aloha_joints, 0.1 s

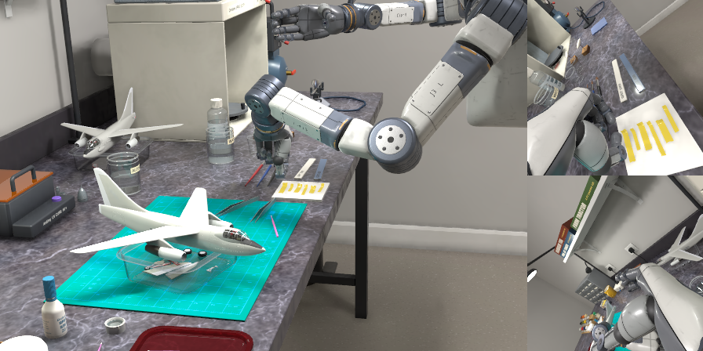R joints 57 70 -63 126 -103 2 -87, 435 -45 327, 1 100 2, 100 -1 0, 96, tips 15 -12 123, 21 106 124, 4 106 125, -13 107 122, -28 104 102. L joints 34 23 -24 84 66 -89 -58, 456 97 24, 0 -1 -100, -12 99 -1, 5, tips 17 -32 106, 18 -62 108, 6 -43 74, -10 -40 66, -21 -39 59. Torso joints 530. Camera 130 1482 505, 24 -92 -32, -97 -24 -4
[0.600, 0.398, -0.415, 1.472, 1.151, -1.549, -1.005, 0.06, 0.017, -0.032, 0.106, 0.018, -0.062, 0.108, 0.006, -0.043, 0.074, -0.010, -0.040, 0.066, -0.021, -0.039, 0.059, 0.989, 1.225, -1.093, 2.194, -1.799, 0.029, -1.524, 1.00, 0.015, -0.012, 0.123, 0.021, 0.106, 0.124, 0.004, 0.106, 0.125, -0.013, 0.107, 0.122, -0.028, 0.104, 0.102, 0.530]

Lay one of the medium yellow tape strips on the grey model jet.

[0.591, 0.397, -0.417, 1.468, 1.147, -1.539, -1.013, 0.06, 0.017, -0.032, 0.107, 0.018, -0.062, 0.108, 0.006, -0.043, 0.074, -0.010, -0.040, 0.066, -0.021, -0.039, 0.060, 0.989, 1.225, -1.093, 2.194, -1.799, 0.029, -1.524, 1.00, 0.015, -0.012, 0.123, 0.021, 0.106, 0.124, 0.004, 0.106, 0.125, -0.013, 0.107, 0.122, -0.028, 0.104, 0.102, 0.530]
